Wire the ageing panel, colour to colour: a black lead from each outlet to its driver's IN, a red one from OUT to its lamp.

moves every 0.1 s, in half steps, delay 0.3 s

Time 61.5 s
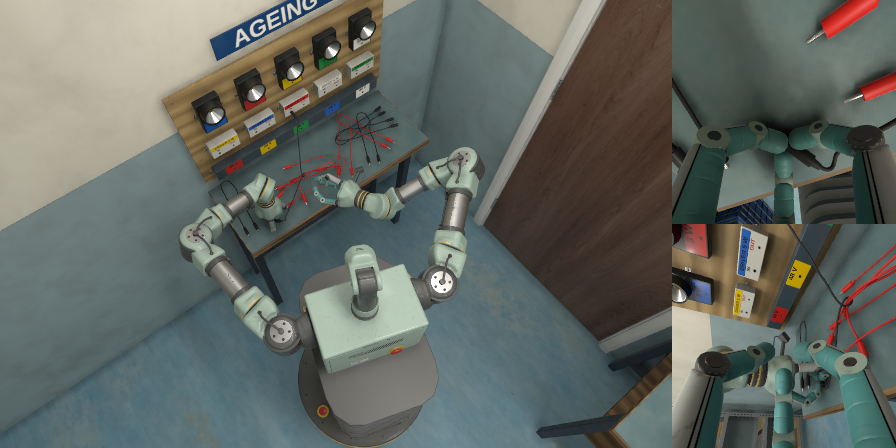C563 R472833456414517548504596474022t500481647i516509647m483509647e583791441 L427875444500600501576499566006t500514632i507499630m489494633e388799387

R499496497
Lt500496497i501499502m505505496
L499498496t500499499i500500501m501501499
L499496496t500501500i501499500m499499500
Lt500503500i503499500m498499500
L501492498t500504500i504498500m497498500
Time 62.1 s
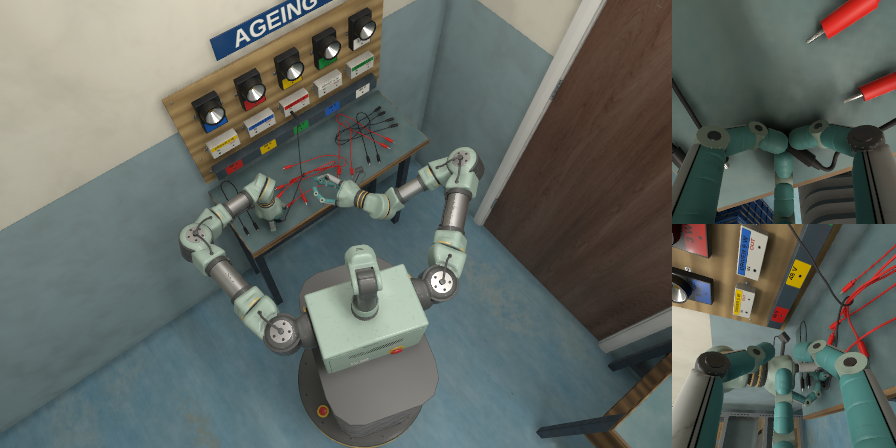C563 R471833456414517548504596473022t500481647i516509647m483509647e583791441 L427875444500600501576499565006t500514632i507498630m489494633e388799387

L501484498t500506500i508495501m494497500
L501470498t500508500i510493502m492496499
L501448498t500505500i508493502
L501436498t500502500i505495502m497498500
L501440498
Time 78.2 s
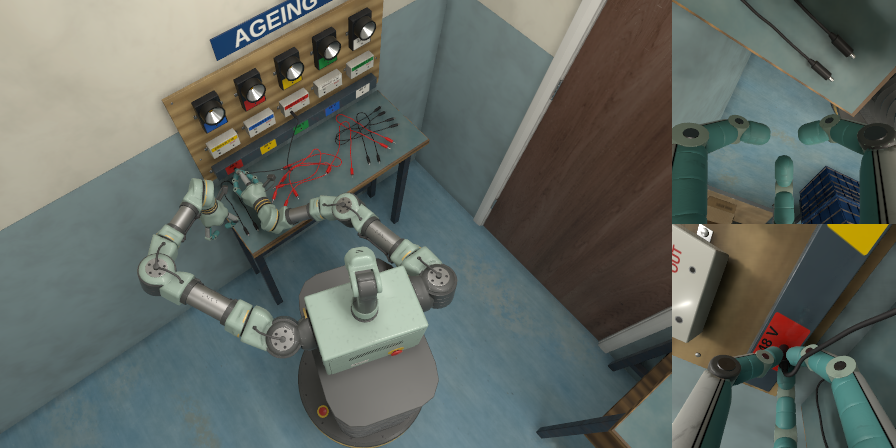C563 R398849479442501582501600500005t500490646i509506646m492507645e496821423 L387853426500600500599500514030t500523633i520489633m480489632e370784358

R508496496
R508494494
R506494495
hold
hold
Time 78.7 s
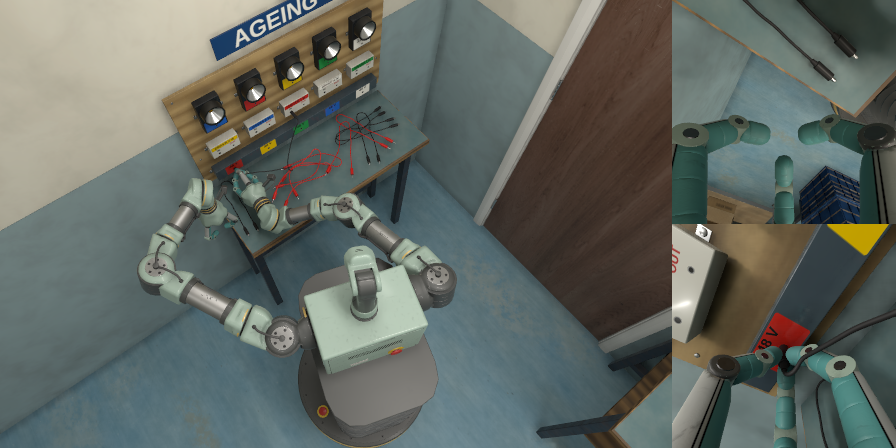C563 R398849479442501582501600499005t500489646i509506646m492507645e498823424 L386853427500600500599500514030t500523633i520489633m480489632e370784359

hold
hold
hold
R506496495
hold
hold
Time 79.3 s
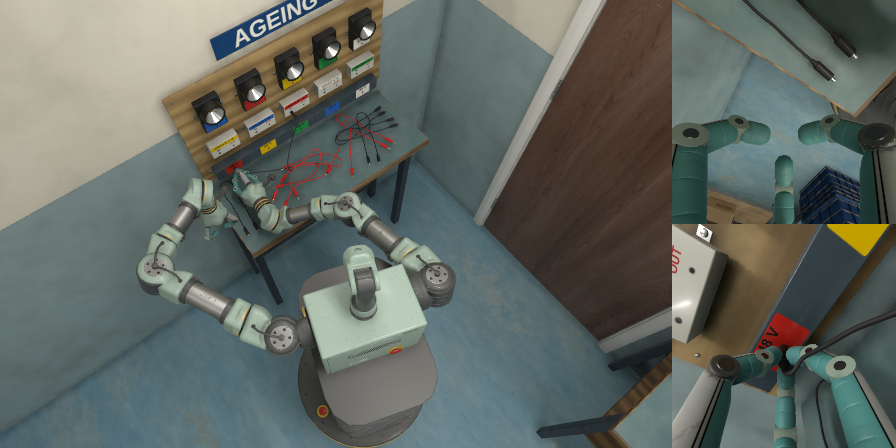C563 R398849479442501582501600499005t500489646i509506646m492507645e498822425 L386853427500600500599500514030t500523633i520489633m480489632e370784358

hold
Rt500520488i477486482m521485484
Rt500510494i488492491m510491492
Rt500498499i501500498m498499499
Rt500493500i506503500m493502501
Rt500493500i506503501m492502502
Ri506503501
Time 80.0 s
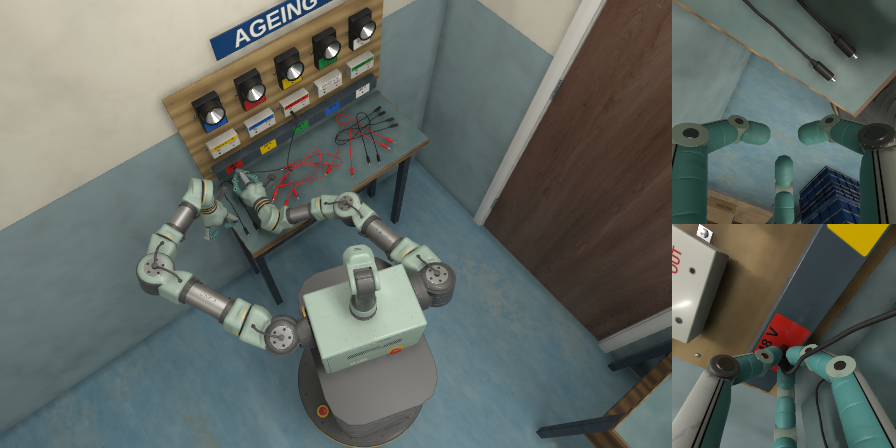C563 R399849479442501582501600500006t500489647i510506646m491507645e499822425 L386853427500600500599500514030t500523633i520489633m480489632e370784358

Rt500499500i502501500m498501500
hold
Ri499500500m501500500
hold
R506496495
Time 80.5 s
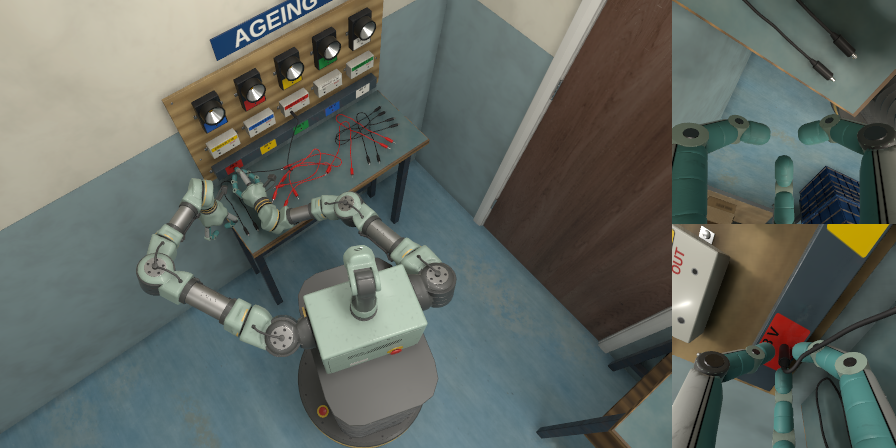C563 R399849479442501582501600500020t500482646i516509646m484509646e499823425 L386853427500600500599500514030t500523633i520489633m480489632e370784358

R507496490
R517496480t500499500i501500500m499501500
R526496464
R543496451
R556496434499498502500m499500500
R574494431497494503500e569512541 L510496501
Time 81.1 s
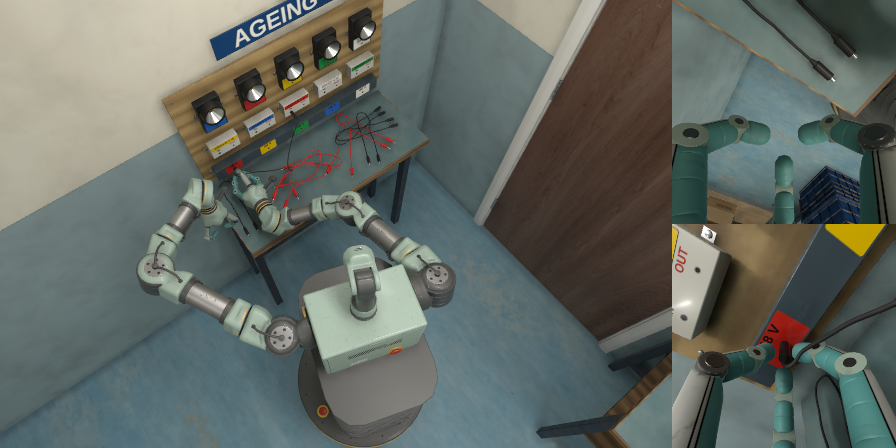C563 R400849477442501582501600500020t500482646i516509646m484509647e500823425 L386853427500600500599500514030t500523633i520489633m480489632e370784358

R590490440496486505500e589500551 L520496502
R609486461494476506500 L544496512
R625484483491464508500 L571496522
R637480499488454511500 L601496538
R646480508486448510500 L627496550
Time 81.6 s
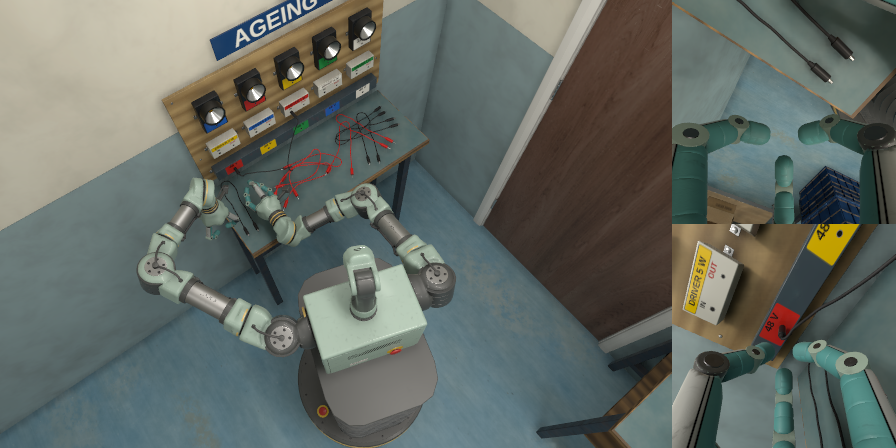C563 R416848463437502577499600497022t500481646i516509646m483510647e517824436 L389853427500600500599500514030t500523633i520489633m480489632e371784359

R648480511486446512500e699432533 L641498557
R648480511486446512500 L649498559500502500500
R638482508486448510500 L642498555
R623484507487454508500 L627498548
R603488505490460505500 L606498537
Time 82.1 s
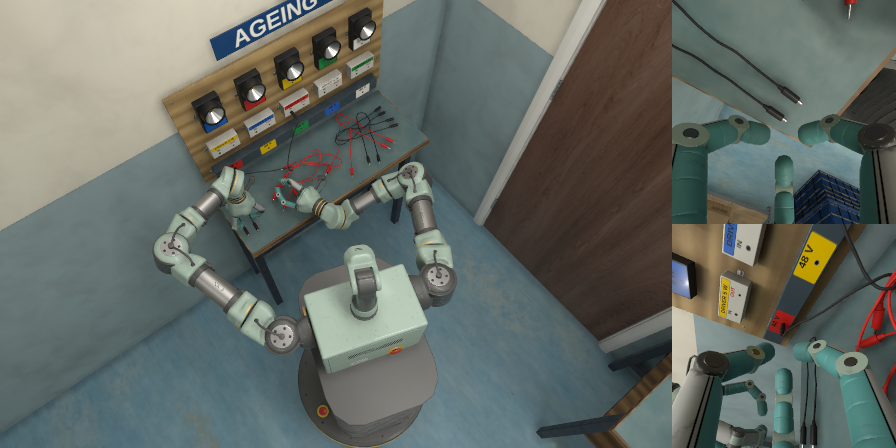C563 R442845463416502554494599488022t500481646i516509646m483510647e549815446 L411853437499600500599501514030t500523633i520489633m480489632e378783372

R578492506492472504500 L577498528
R551496504496482501500 L549500517
R525496501 L523498507
R506496500500496500500
hold
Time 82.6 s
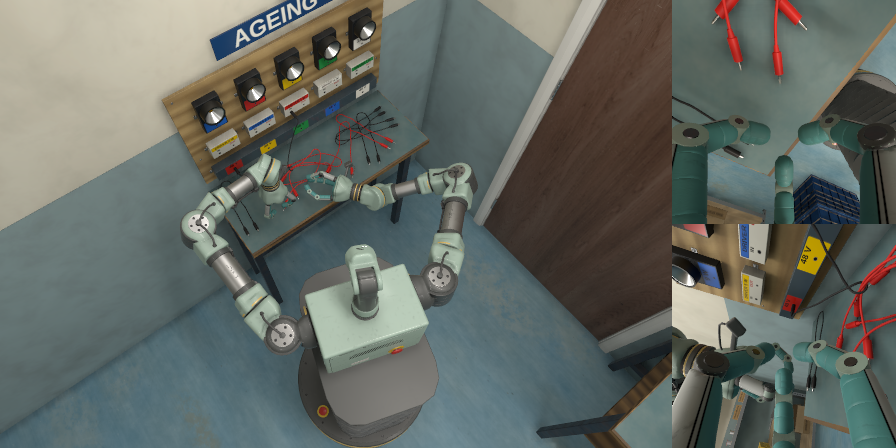C563 R465842464403500526494597477022t500481646i516509646m483510647e586813441 L436853446499600500599501513030t500523633i520489633m480489632e395783390

hold
hold
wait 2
R497498497 L499498497
L497498497
R497498497
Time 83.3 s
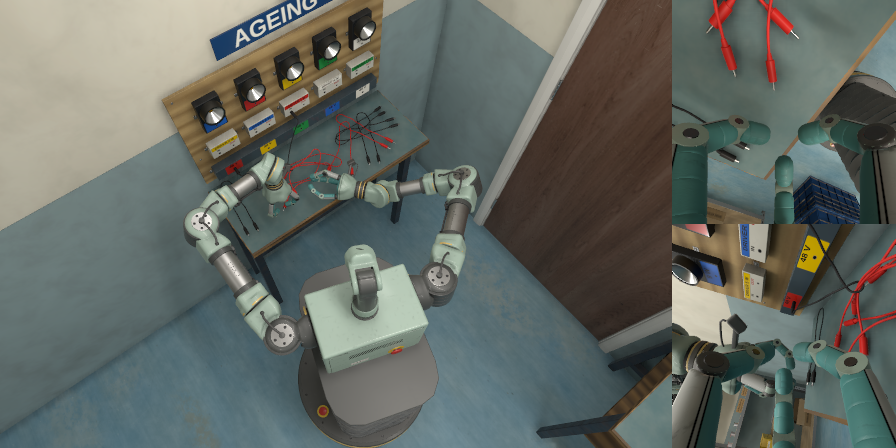C563 R466842465403500524494597477022t500481646i516509646m483510647e587813440 L437853447500600500599500513030t500523633i520489633m480489632e395783391

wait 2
L501498498500498500500
L497502501500486500500
L496506507500468500500
L493512515500438500500
L492516518500414500500
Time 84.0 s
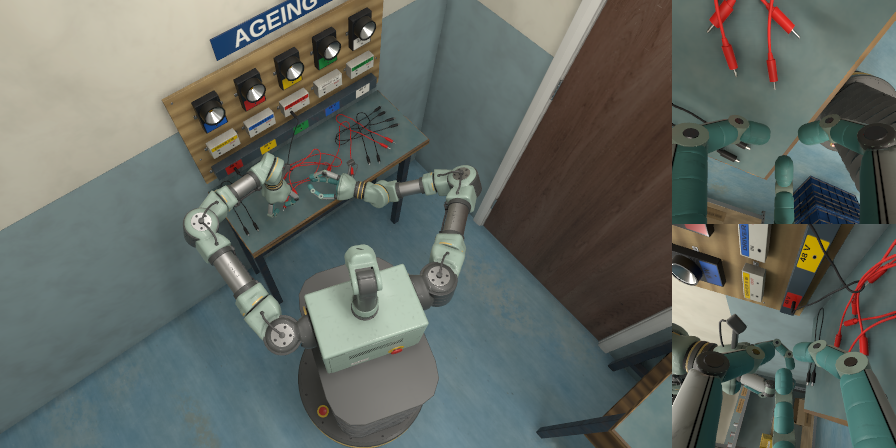C563 R466842465403500524494597477022t500481646i516509646m483510647e587814441 L437853447500600500599500513030t500523633i520489633m480489632e395783391

L495520517500398500500
L498522512500392500500
L506522502502392501500
L510522495502390501500
L510522495502390501500
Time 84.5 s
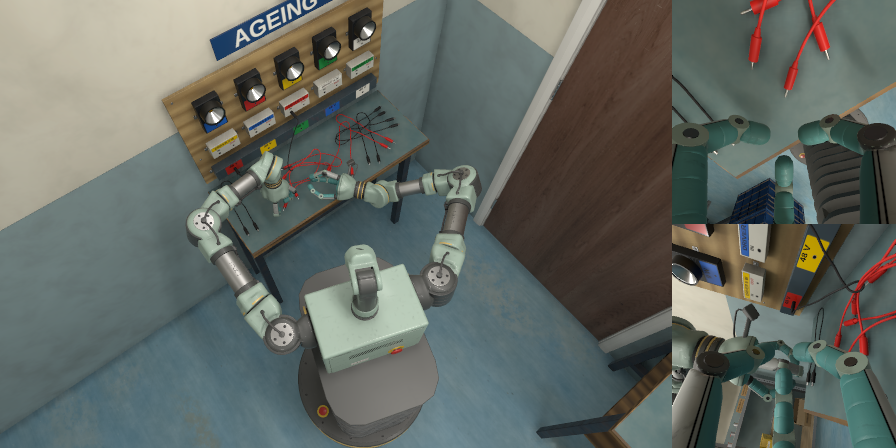C563 R466842465403500524494597477022t500481646i516509646m483510647e587814441 L435857450500600499579500562030t500523633i520489633m480489632e396788393

L506522502500390500500
L500522513500390500500
L493522521500390500500
L487522529502388501500
L482522536502390501500
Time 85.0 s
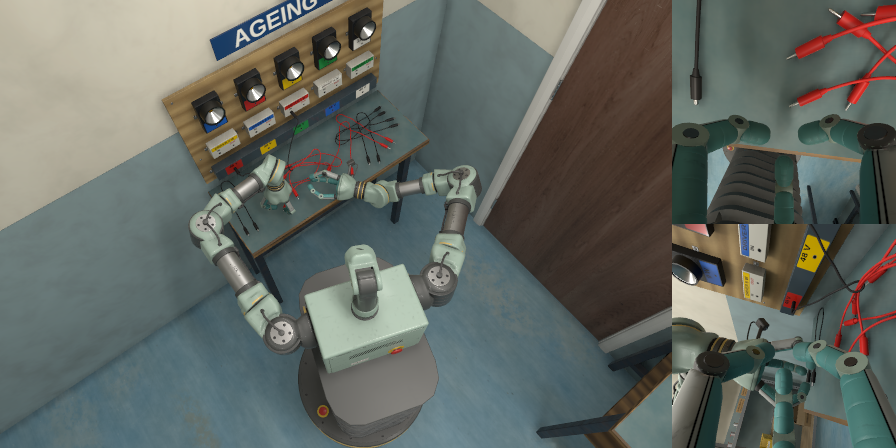C563 R466842465403500524494597477022t500481646i516509646m483510647e587814441 L437862451500600500510500600030t500523633i520489633m480489632e396794394

L475520545502392501500
L471520552500396500500
L466520554500406500500
L467524551500420500500
L476528536502444501500
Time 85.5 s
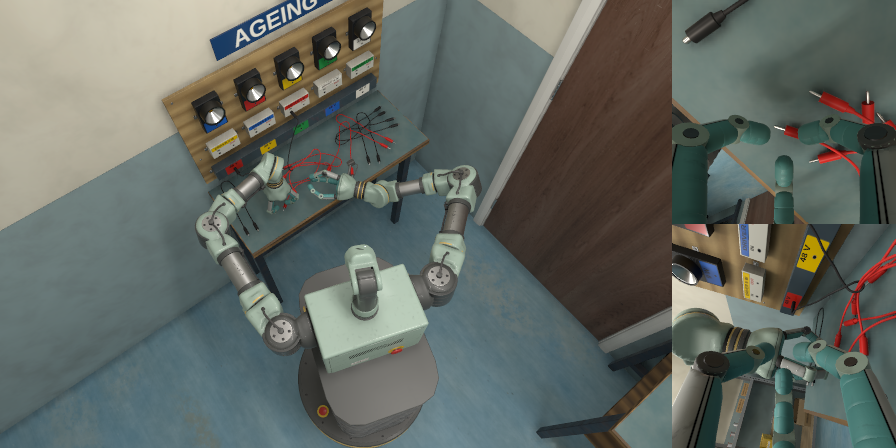C563 R466842465403500524494597477022t500481646i516509646m483510647e587814441 L434867457500600500440500580030t500523633i520489633m480489632e399799396

L485532520502468501500
L494528506
L496520501t500496500i496502500m503502500
L499512497t500495500m504502500
L501506498i495502500m504502500
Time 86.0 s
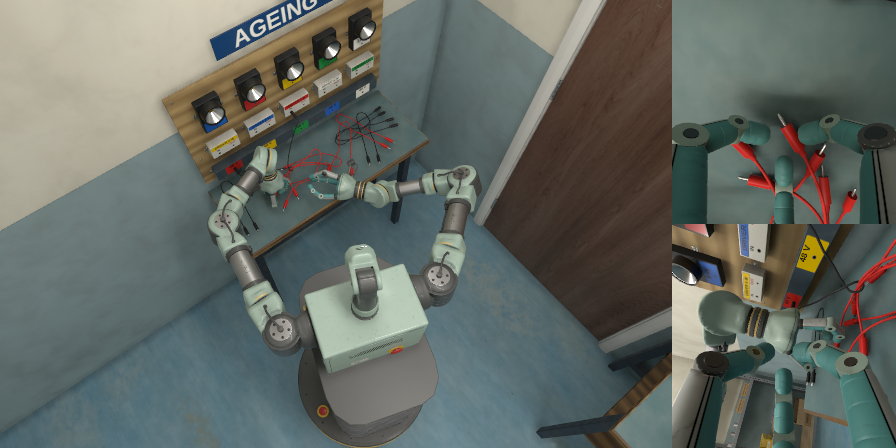C563 R466842465403500524494597477022t500481646i516509646m483510647e587814441 L428873468500600499407500537030t500523633i520489633m480489632e406806401

L501504496t500496500i495502500m504502500
Lt500496500i496503500m504502500
Li496503500m504502500
Lt500501500i500501500m504503500
Lt500499498i498502498m502501498
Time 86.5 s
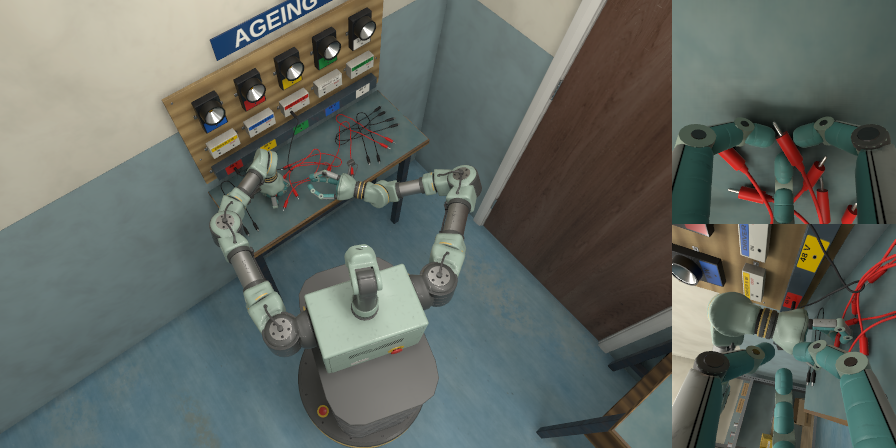C563 R466842465403500524494597477022t500481646i516509646m483510647e587814441 L428876468500600500407500537019t500518633i515491633m484491632e406807401

Lt500495497i494504496m505503496
L500494494t500492495i490506493m507505494
L500486487t500492495i490506493m507505494
L500476475500498500500t500492496i491507494m506505496
L500470460t500493497i495507496m503503498
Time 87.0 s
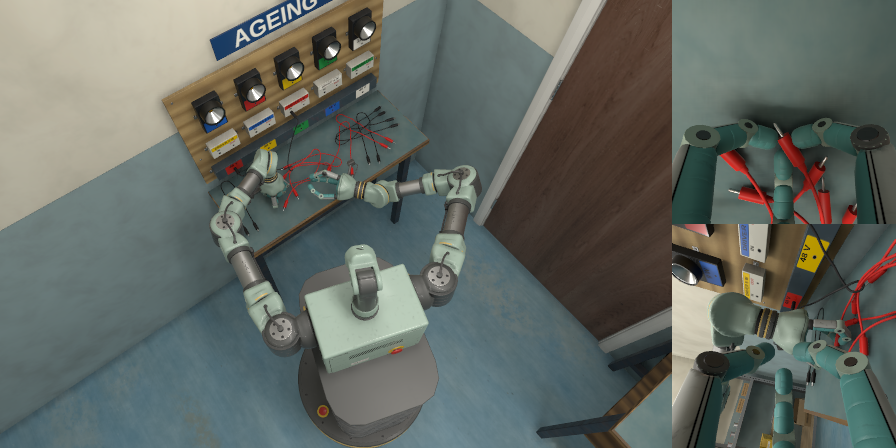C563 R466842465403500524494597477022t500481646i516509646m483510647e587814441 L428876468500600500407500537012t500516632i511493632m489493631e406807401

L502474442t500494498i497506498m501502500e456496472
L501480429500496500500t500494497
L502490419i497507497m501503499
L501494416500494500500i497507496
L502496415
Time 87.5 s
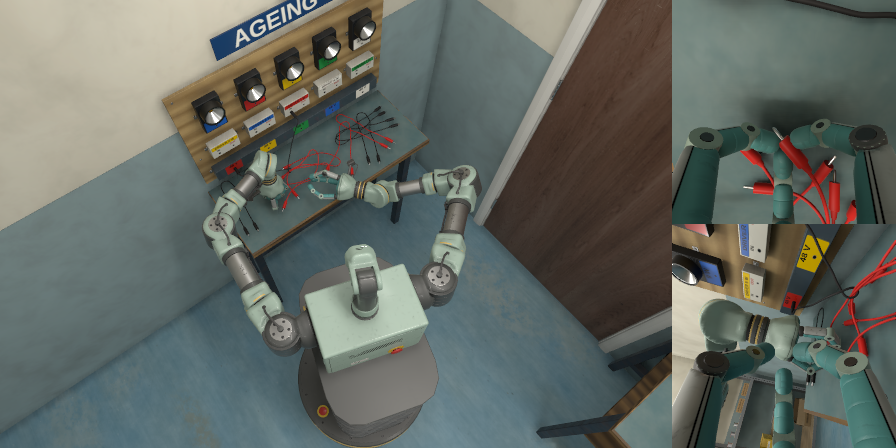C563 R466842465403500524494597477022t500481646i516509646m483510647e587813441 L428872461499600500407500536010t500515632i509492632m491494631e398805396

L502500421
L502508434500498500500
L503518451
L501520469
L502518482t500495497i498505498m501502499
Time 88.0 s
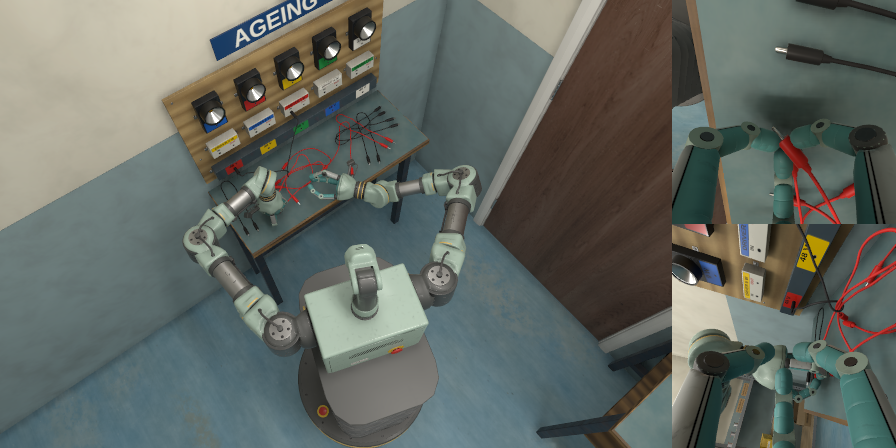C563 R466842465403500524494597477022t500481646i516509646m483510647e587813441 L428871444499600500406499533010t500515632i510493631m490494631e387806386

Lt500498499i499502499m500501500
L500500494t500501500i501500500m499500500
Lt500502500i502499500m498499500
L501492498t500503500i503499500m497498500
L501484498t500504500i504498500m496498500
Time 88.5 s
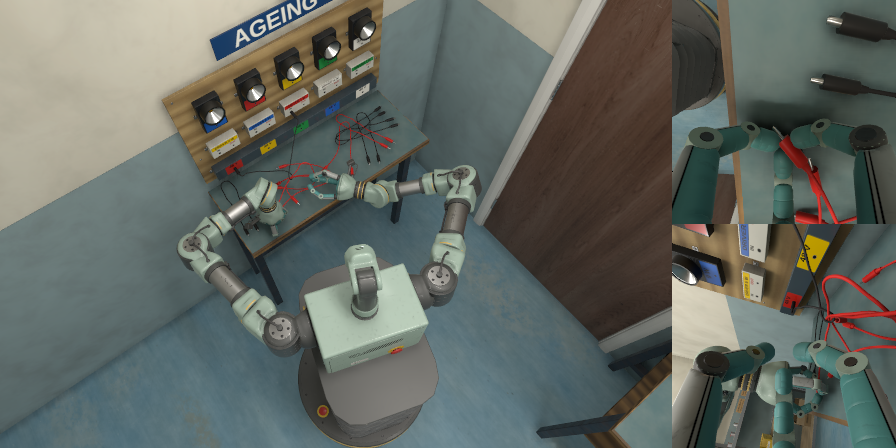C563 R466842465403500524494597477022t500481646i516509646m483510647e586813441 L429875439499600500405499533011t500516633i510492632m490494631e385808384

L501468498t500506500i507496501m493496501
L501444498t500504500i507497501
L501426498m495498501
L501428498
L501444498
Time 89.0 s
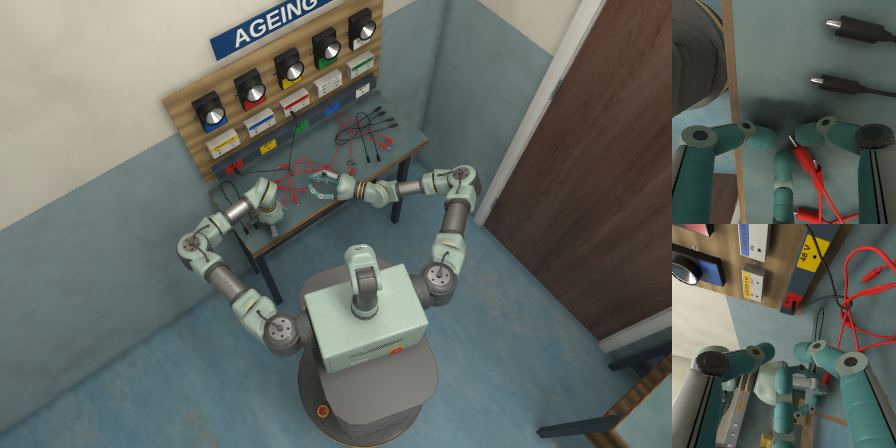C563 R466842465403500524494597477022t500481646i516509646m483510647e586813441 L429872438499600500405499533024t500522633i516490632m484490632e384806384

L501466498
hold
hold
hold
L501498498
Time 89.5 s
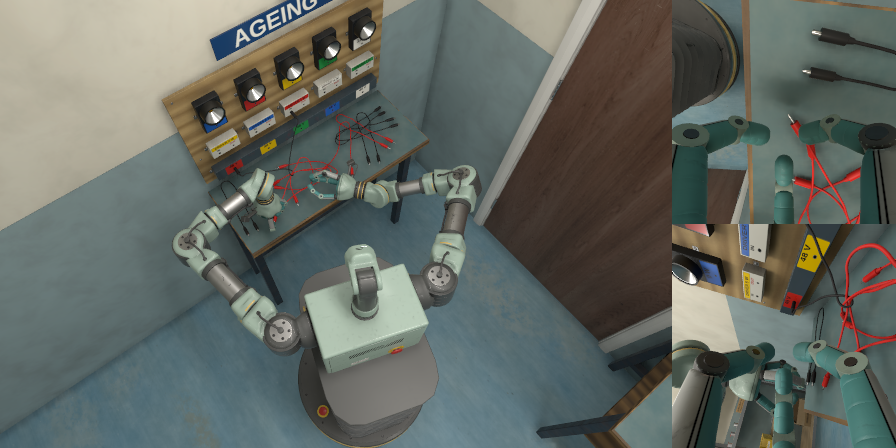C563 R466842465403500524494597477022t500481646i516509646m483510647e586813441 L429861438499600500406499533029t500523633i519488633m481489632e384799384

L501496498
L499488497500508500500
L495476496500520500500
L487454494500540500500
L482434492500558500500
L478418491500570500500
L478416489500572500500
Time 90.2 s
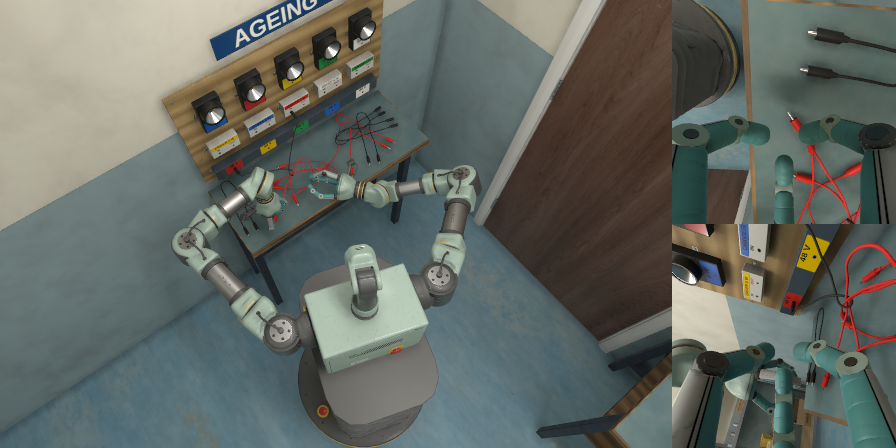C563 R466842465403500524494597477022t500481646i516509646m483510647e586813441 L428859438499600500407499537029t500523633i519488633m481489632e384798383

L482430490498560499500
L488452492498544499500
L495474496
L499488497500510500500
hold
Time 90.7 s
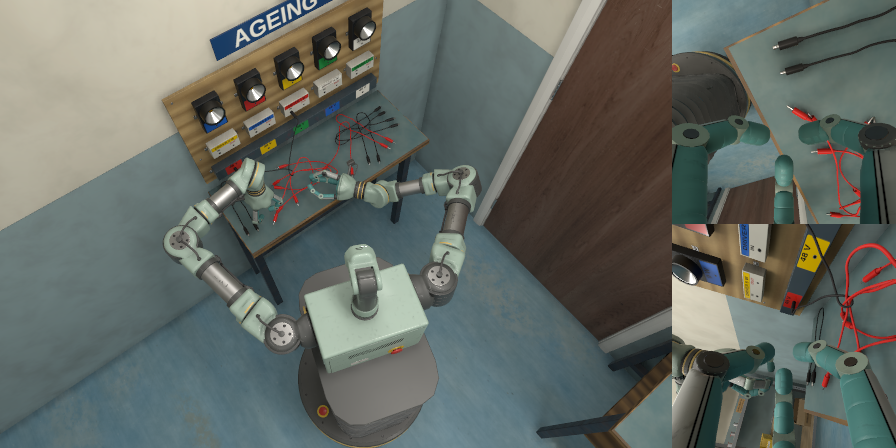C563 R466842465403500524494597477022t500481646i516509646m483510647e586813441 L424843437500600500435500576029t500523633i519488633m481489632e383785379

hold
B500499500
B502493500
B506481500
B510467500
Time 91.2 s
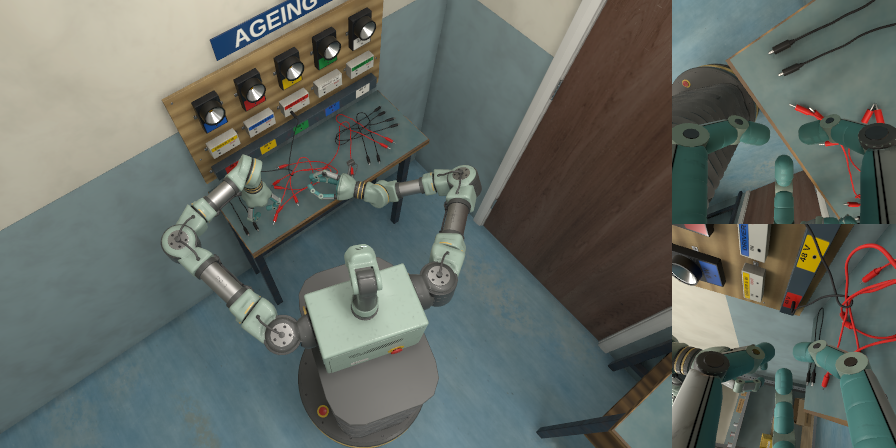C563 R466842465403500524494597477022t500481646i516509646m483510647e586813441 L423841437500600500441500581029t500523633i519488633m481489632e383784379

B514455500
B517445499
B519438499
B520436500
B519437500
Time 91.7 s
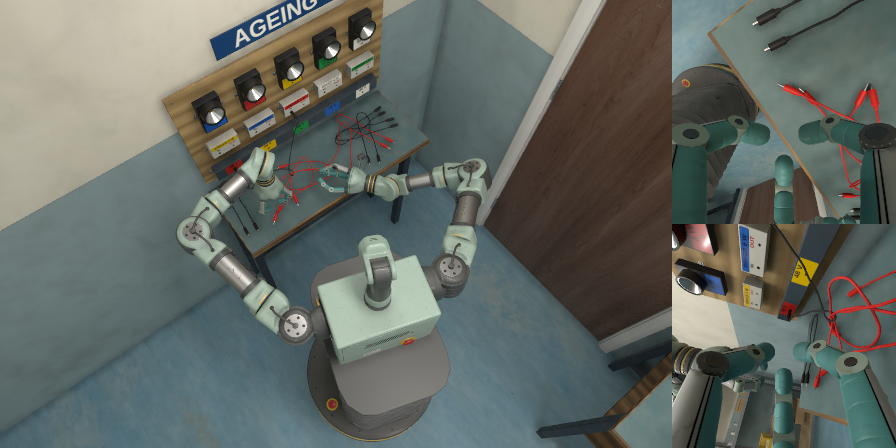C563 R480842475403500525494597477022t500481646i516509646m483510647e602814451 L438841447500600500441500581029t500523633i519488633m481489632e398784390

B518442500
B515450499
B512461500
B508474500
B504488500
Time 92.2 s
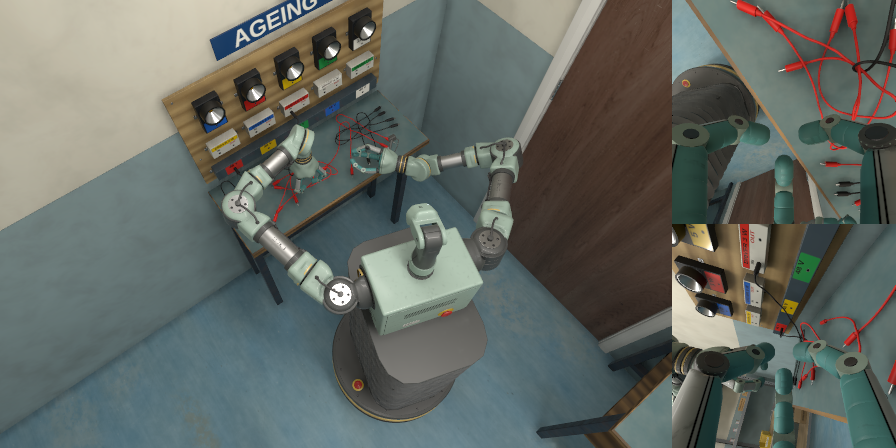C563 R507842493403499525494597477022t500481646i516509646m483510647e627813469 L465841465499600499441500581029t500523633i519488633m481489632e424784407

hold
hold
R497496495
hold
hold
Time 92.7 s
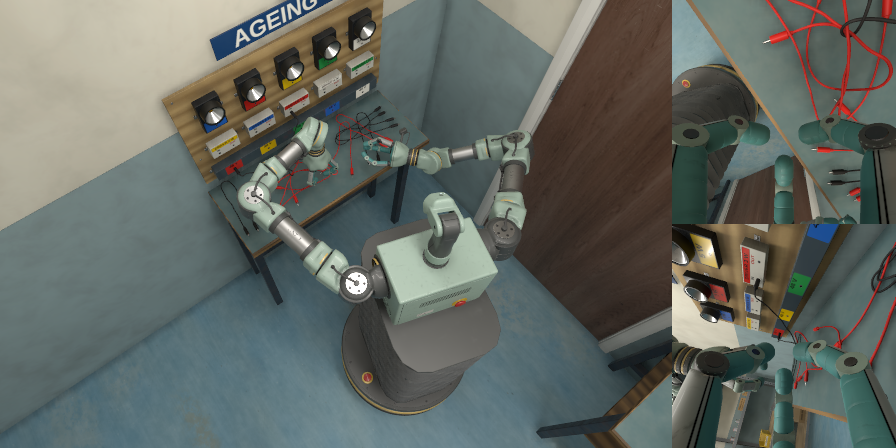C563 R512842497403500525494597477022t500481646i516509646m483510647e633813473 L470841469500600500441500581029t500523633i519488633m481489632e429784411

hold
hold
hold
L487498496502488501500
L471500493502472501500
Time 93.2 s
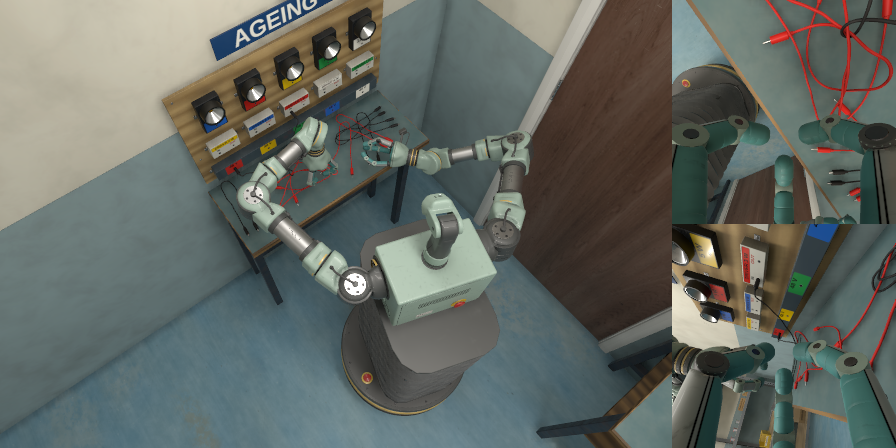C563 R513842497403500525494597477022t500481646i516509646m483510647e633813473 L470841469500600499441500581029t500523633i519488633m481489632e429784412

L440500490504442501500
L414502486506418502500
L397506489508400502500
L392510497508392502500
L396516518508388500500
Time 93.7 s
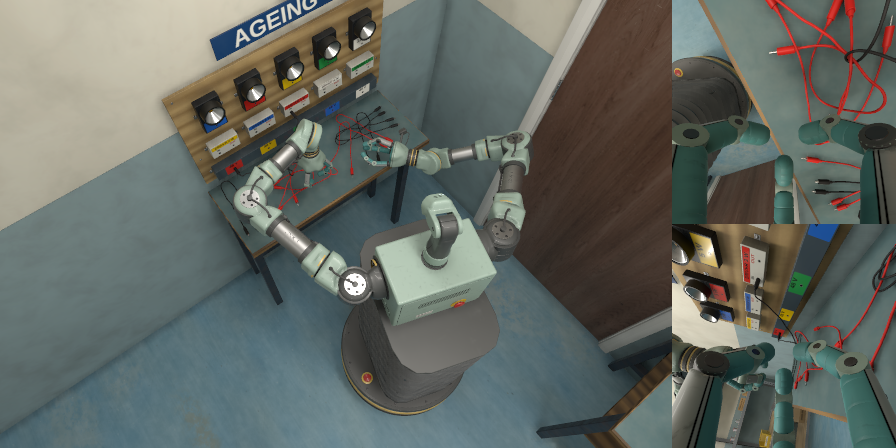C563 R512842497403500525494597477022t500481646i516509646m483510647e633813473 L462841468499600501421498562029t500523633i519488633m481489632e425785407

L402520538511388499500
L410524553511392499500
L419524558511398499500
L436520549509418499500
L456514534506442500500
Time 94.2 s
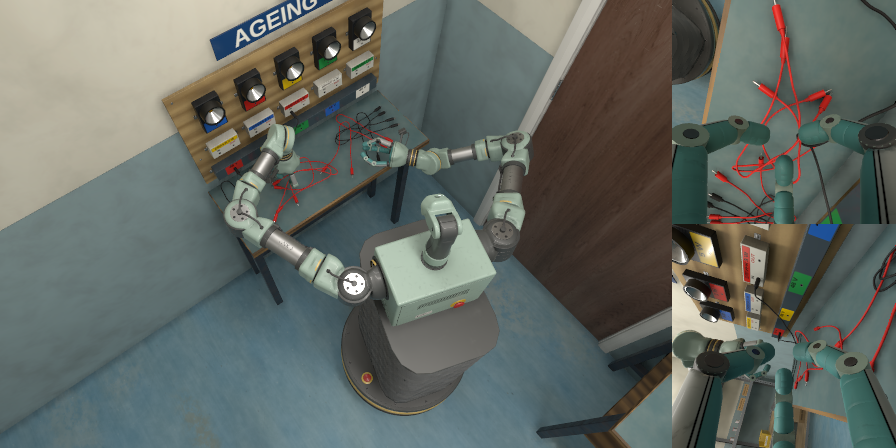C563 R512842497403500525494597477022t500481646i516509646m483510647e633813473 L439845473496600506401497485029t500523633i519488633m481489632e421791402

L476504518504468501500
L492500506
L500496500502496501500
hold
hold
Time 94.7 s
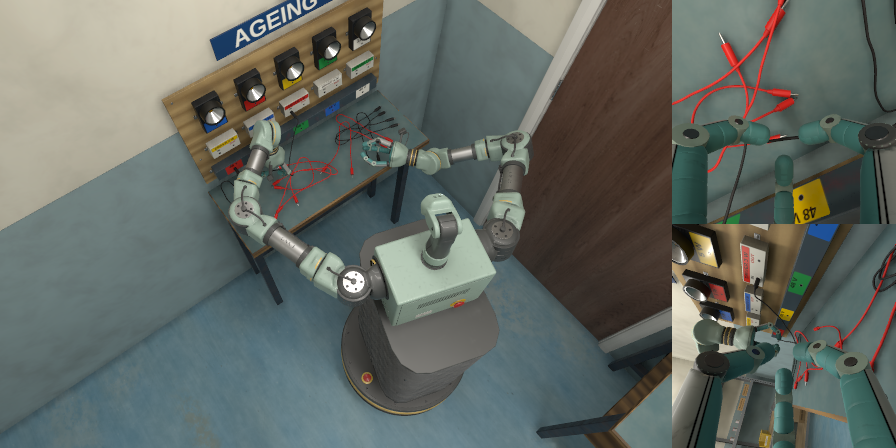C563 R512842497403500525494597477022t500481646i516509646m483510647e633813473 L430849480494600507416499446029t500523633i519488633m481489632e423795406

L501498498
hold
hold
L503498499
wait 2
L499504502
L496514505
L494532506501502498500
L492548506499506497500
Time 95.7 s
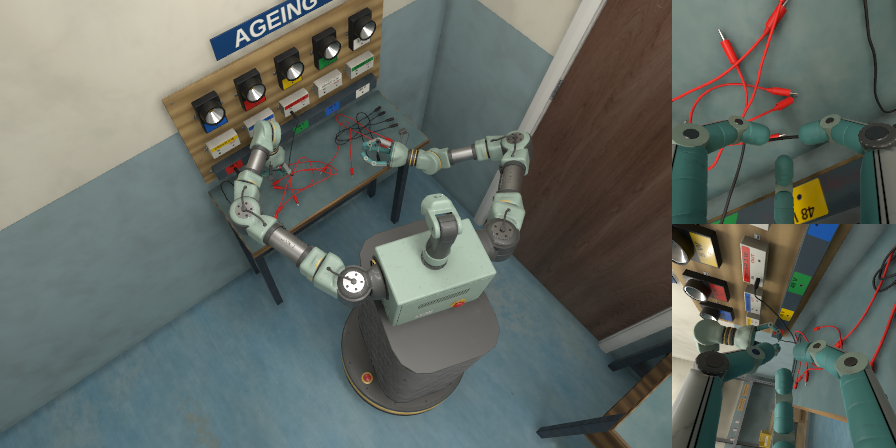C563 R512842497403500525494597477022t500481646i516509646m483510647e633813473 L430849481494599508416499446029t500523633i519488633m481489632e423795406

L495562503498512493500
L496564501497518489500
L501562498497528482500
L499556497495534477500
L501550498495534477500
